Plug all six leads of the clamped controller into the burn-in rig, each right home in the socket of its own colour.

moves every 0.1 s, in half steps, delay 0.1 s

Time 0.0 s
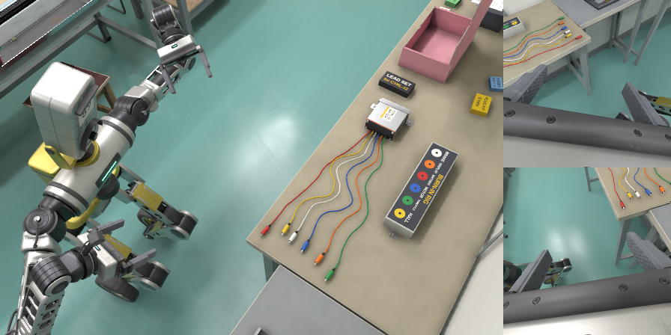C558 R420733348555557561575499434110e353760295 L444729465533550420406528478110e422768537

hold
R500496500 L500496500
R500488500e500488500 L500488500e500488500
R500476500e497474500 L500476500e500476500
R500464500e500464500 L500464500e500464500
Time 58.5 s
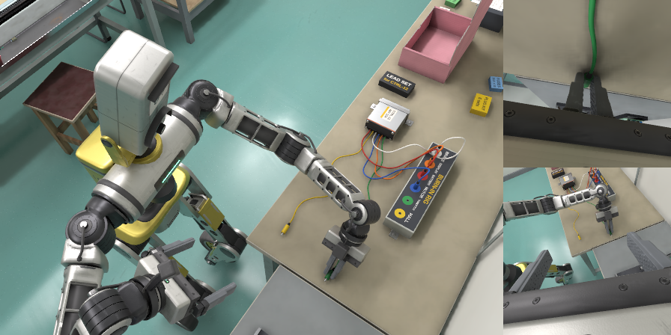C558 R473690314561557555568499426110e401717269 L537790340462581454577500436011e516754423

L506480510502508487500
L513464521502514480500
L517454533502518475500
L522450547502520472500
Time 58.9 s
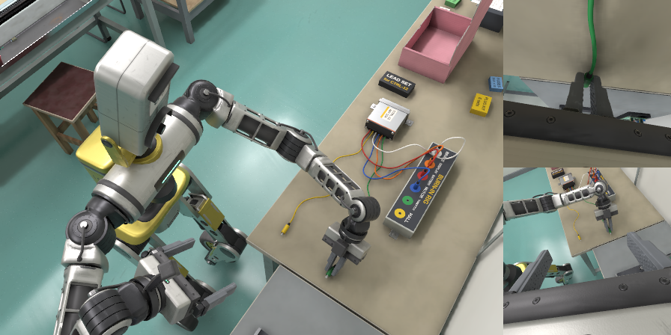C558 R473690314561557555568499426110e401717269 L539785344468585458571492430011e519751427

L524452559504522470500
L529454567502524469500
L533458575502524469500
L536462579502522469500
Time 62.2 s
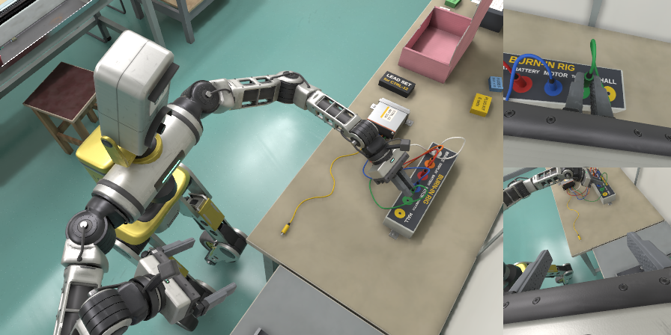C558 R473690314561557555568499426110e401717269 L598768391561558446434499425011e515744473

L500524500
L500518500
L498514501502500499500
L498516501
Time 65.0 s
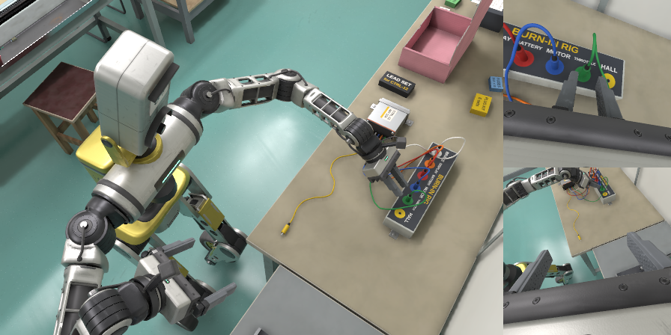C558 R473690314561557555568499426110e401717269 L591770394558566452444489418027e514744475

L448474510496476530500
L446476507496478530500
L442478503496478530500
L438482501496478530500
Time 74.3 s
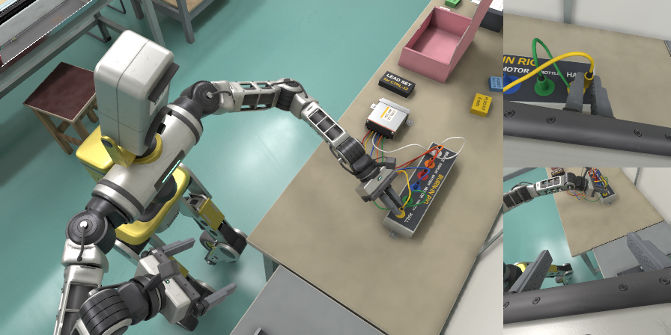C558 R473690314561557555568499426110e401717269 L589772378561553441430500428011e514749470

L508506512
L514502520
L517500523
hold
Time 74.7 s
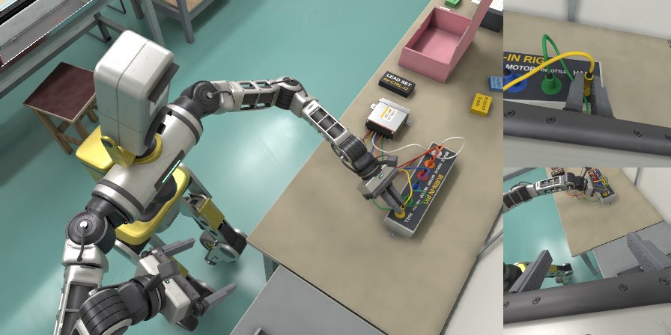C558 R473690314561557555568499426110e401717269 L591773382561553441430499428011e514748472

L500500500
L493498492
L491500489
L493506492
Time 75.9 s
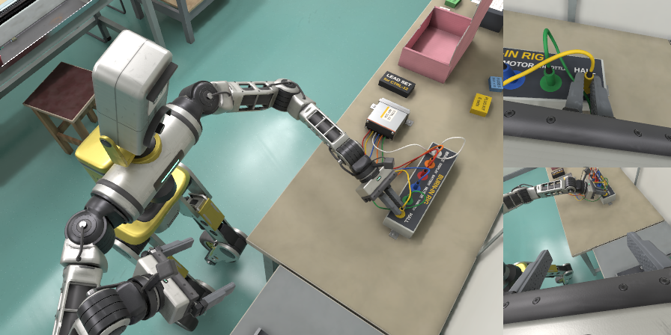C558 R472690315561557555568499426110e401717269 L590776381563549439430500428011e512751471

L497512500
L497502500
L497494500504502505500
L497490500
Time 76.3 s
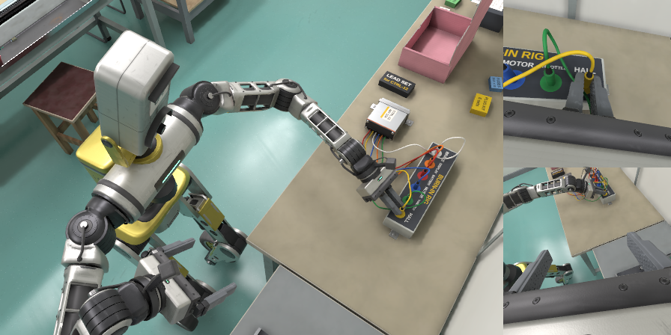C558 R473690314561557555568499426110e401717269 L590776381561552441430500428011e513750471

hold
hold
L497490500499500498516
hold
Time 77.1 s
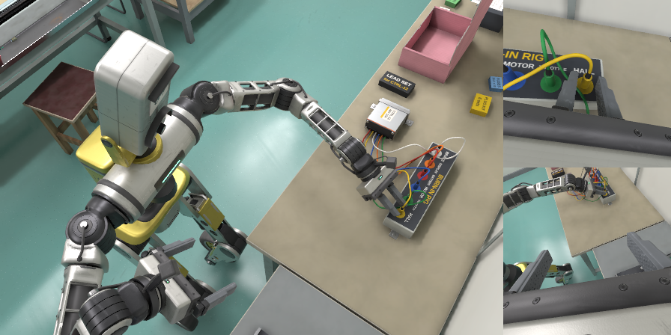C558 R473690314561557555568499426110e401717269 L590775381561553441430500428027e513749471

L476472524
L465454533
L458436536e486454554
L456418535
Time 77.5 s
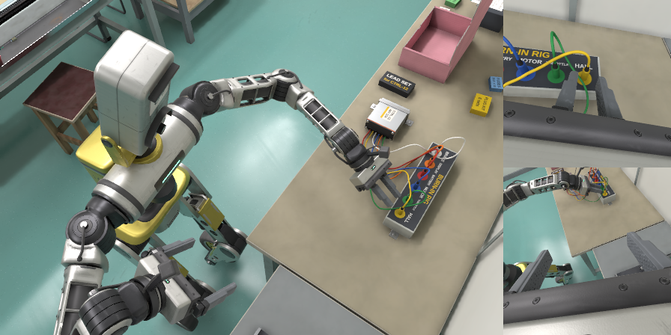C558 R473690314561557555568499426110e401717269 L584767386561552441430500428027e511746477

L459412532
L464414526
L473428518
L481444511
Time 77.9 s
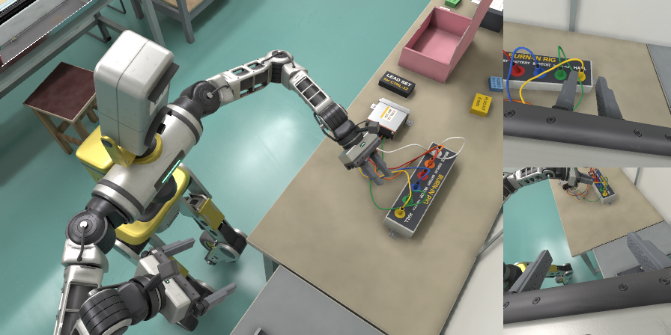C558 R473690314561557555568499426110e401717269 L576749393561552441430500428027e509735487

L490464506
hold
hold
L501500502
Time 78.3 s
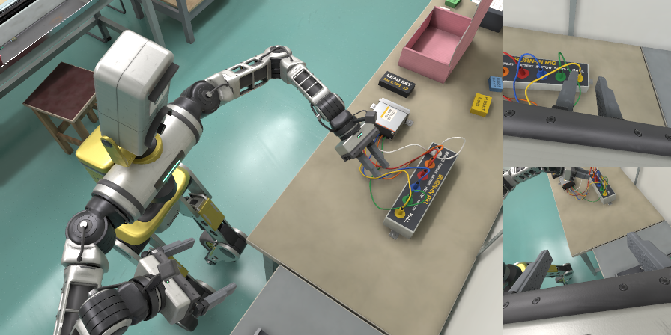C558 R473690314561557555568499426110e401717269 L574743394561553441430500428027e508732489

hold
hold
hold
hold
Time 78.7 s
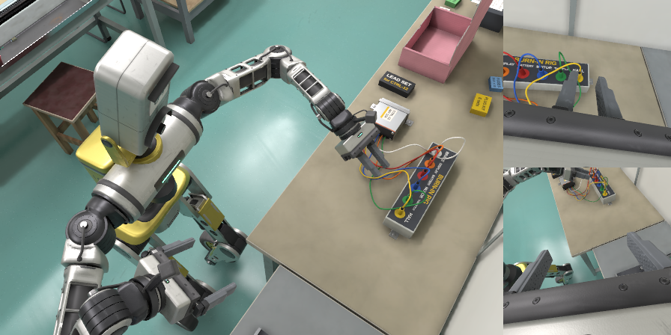C558 R473690314561557555568499426110e401717269 L574743394561553440430500429027e508732489

hold
hold
hold
hold
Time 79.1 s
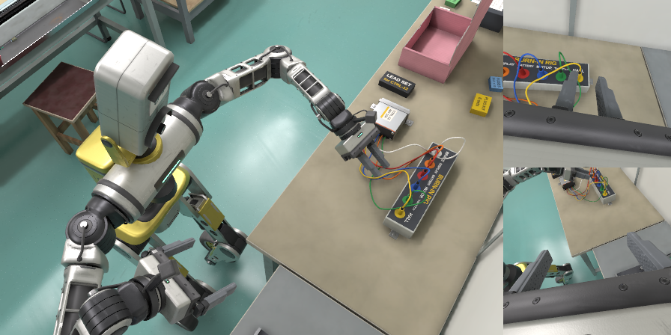C558 R473690314561557555568499426110e401717269 L574743394561553441430500429027e508732489

hold
hold
hold
hold
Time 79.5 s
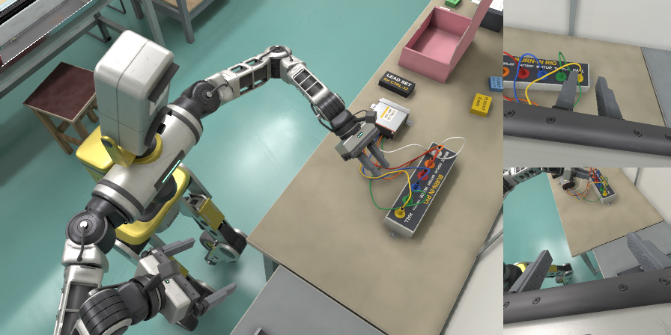C558 R473690314561557555568499426110e401717269 L574743394561553441430500429027e508732489

done
